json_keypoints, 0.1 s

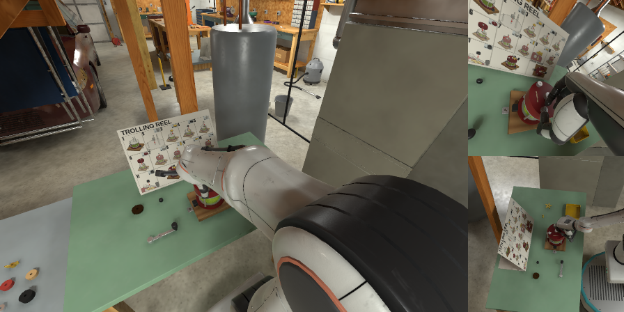R 494 -97 137, 2 -3 -100, 79 -61 3, 7, tips 24 47 154, 25 87 157, 9 62 105, -14 57 94, -30 55 84. Base. Camera 11 108 722, 64 -43 -63, -56 -83 0
{"arm": {"points": [492.4, -93.3, 257.4, 483.9, -89.1, 137.0, 505.0, -105.4, 137.9], "thumb": [24.5, 46.5, 154.3], "index": [25.2, 87.0, 156.5], "middle": [9.2, 61.9, 104.8], "ring": [-13.7, 57.3, 93.6], "little": [-29.9, 55.2, 84.4]}, "base": [0.0, 0.0, 0.000]}

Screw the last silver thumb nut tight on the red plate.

{"arm": {"points": [490.6, -95.9, 257.5, 486.2, -92.9, 137.2, 504.0, -103.7, 138.1], "thumb": [24.5, 50.5, 154.3], "index": [25.2, 82.0, 156.5], "middle": [9.2, 62.2, 105.0], "ring": [-13.8, 57.4, 93.6], "little": [-29.7, 55.6, 84.1]}, "base": [0.0, 0.1, 0.000]}
